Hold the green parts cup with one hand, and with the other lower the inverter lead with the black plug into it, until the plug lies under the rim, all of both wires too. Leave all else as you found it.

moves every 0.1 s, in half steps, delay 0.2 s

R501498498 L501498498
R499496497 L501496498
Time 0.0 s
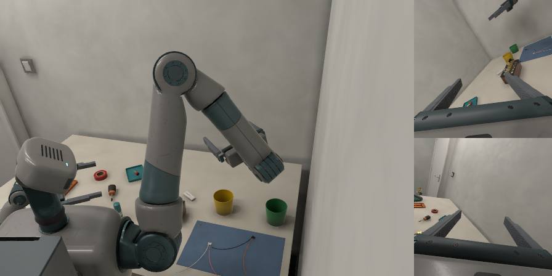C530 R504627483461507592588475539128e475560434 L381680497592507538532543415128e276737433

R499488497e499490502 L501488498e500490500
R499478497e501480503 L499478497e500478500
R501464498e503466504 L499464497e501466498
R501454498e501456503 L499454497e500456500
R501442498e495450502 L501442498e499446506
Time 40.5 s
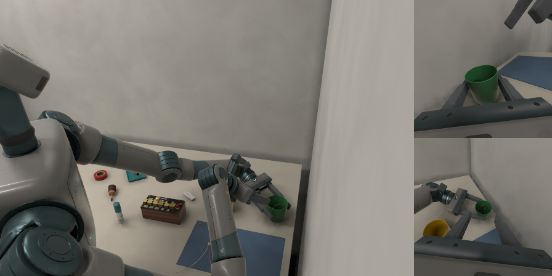C530 R533684463559567545560501420070e498674356 L556715472551523417414508449092e450668492

L495496496502500501520
hold
hold
hold
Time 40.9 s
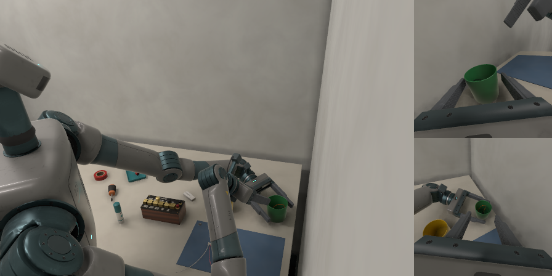C530 R534684463559567545560501420070e498674356 L556715472551523417414509449112e449668493

L496492499
L495480504505500504500
L490466510511498509500
L485450519518498516500
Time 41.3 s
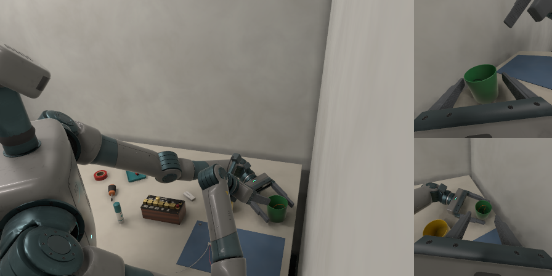C530 R534684463559567545560501420070e498674356 L555714472551524417414508449112e448669493

L478440528523498520500e452494559
L469432540524498521500
L460434552524498521500
L453442565521498519500
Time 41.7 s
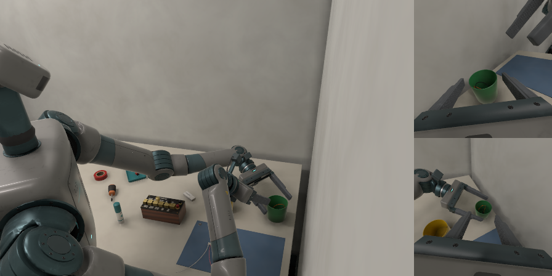C530 R533684463559567545561501420070e498674356 L552705477549539422414505449112e439669502

R500498497 L451450566519500517500
L459462557515500514500
L469472540510500510500
L483486519
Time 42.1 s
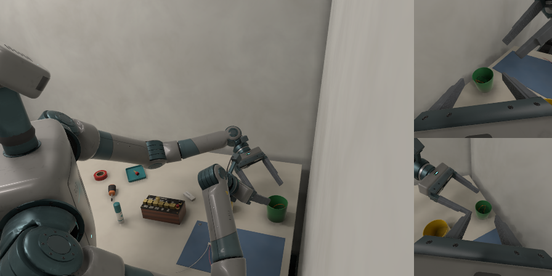C530 R534684463559567545560501420070e498674356 L545696489545554428414502448112e433664513

hold
hold
hold
hold
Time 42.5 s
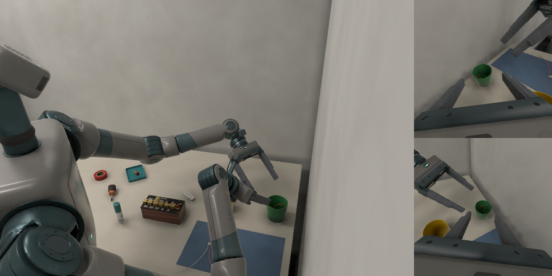C530 R534684463559567545560501420070e498674356 L543695491543556429414501448112e431662515

hold
L500496497
L500494497
hold
L498496496
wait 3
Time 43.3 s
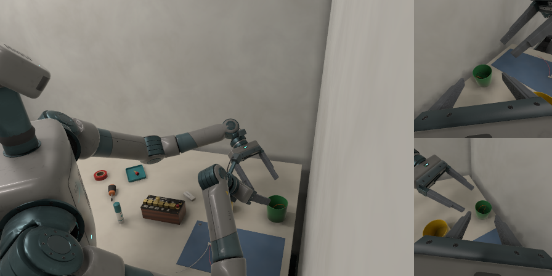C530 R534684463559567545560501420070e498674356 L543695491543556429414501448112e432662515

hold
hold
hold
hold
